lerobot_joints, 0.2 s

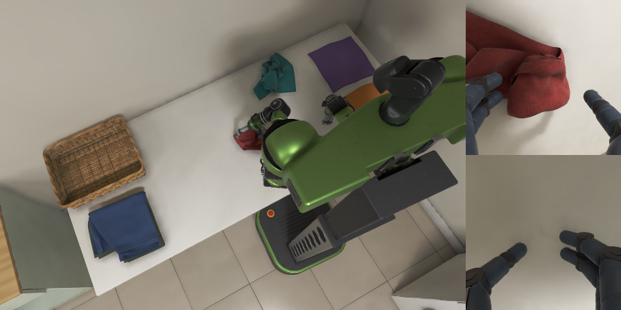R joints -2 -19 105 -26 -53 -137, 393 -246 51, 0 0 -100, -86 51 0, 39, tips 0 -28 145, 12 27 147, -12 27 147. L joints -30 6 76 -56 -105 -72, 455 154 66, 4 34 -94, 14 93 34, 98, tips 0 58 145, 12 -56 147, -12 -57 147. Torso joints 764. Base. Camera -159 455 1560, 34 -12 -93, -40 -92 -3
{"right_j1.pos": -2.5, "right_j2.pos": -19.1, "right_j3.pos": 104.7, "right_j4.pos": -26.0, "right_j5.pos": -53.4, "right_j6.pos": -137.0, "right_grip.pos": 31, "right_thumb_x.pos": 0.0, "right_thumb_y.pos": -28.5, "right_thumb_z.pos": 145.4, "right_index_x.pos": 11.5, "right_index_y.pos": 27.4, "right_index_z.pos": 146.8, "right_middle_x.pos": -11.5, "right_middle_y.pos": 27.4, "right_middle_z.pos": 146.9, "left_j1.pos": -30.3, "left_j2.pos": 5.9, "left_j3.pos": 76.3, "left_j4.pos": -55.8, "left_j5.pos": -104.8, "left_j6.pos": -71.8, "left_grip.pos": 77, "left_thumb_x.pos": 0.0, "left_thumb_y.pos": 58.0, "left_thumb_z.pos": 145.4, "left_index_x.pos": 11.5, "left_index_y.pos": -56.3, "left_index_z.pos": 146.9, "left_middle_x.pos": -11.5, "left_middle_y.pos": -57.0, "left_middle_z.pos": 146.6, "t1.pos": 763.9, "forward.pos": 0.0, "left.pos": 0.0, "turn_left.pos": 0.0}

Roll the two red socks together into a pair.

{"right_j1.pos": -2.5, "right_j2.pos": -19.1, "right_j3.pos": 104.7, "right_j4.pos": -26.0, "right_j5.pos": -53.4, "right_j6.pos": -137.0, "right_grip.pos": 31, "right_thumb_x.pos": 0.0, "right_thumb_y.pos": -28.6, "right_thumb_z.pos": 145.4, "right_index_x.pos": 11.5, "right_index_y.pos": 27.5, "right_index_z.pos": 147.0, "right_middle_x.pos": -11.5, "right_middle_y.pos": 27.8, "right_middle_z.pos": 146.9, "left_j1.pos": -27.6, "left_j2.pos": 4.0, "left_j3.pos": 81.7, "left_j4.pos": -51.2, "left_j5.pos": -102.8, "left_j6.pos": -74.8, "left_grip.pos": 78, "left_thumb_x.pos": 0.0, "left_thumb_y.pos": 58.0, "left_thumb_z.pos": 145.5, "left_index_x.pos": 11.5, "left_index_y.pos": -56.7, "left_index_z.pos": 146.8, "left_middle_x.pos": -11.5, "left_middle_y.pos": -57.3, "left_middle_z.pos": 146.5, "t1.pos": 763.9, "forward.pos": 0.0, "left.pos": 0.1, "turn_left.pos": 0.0}
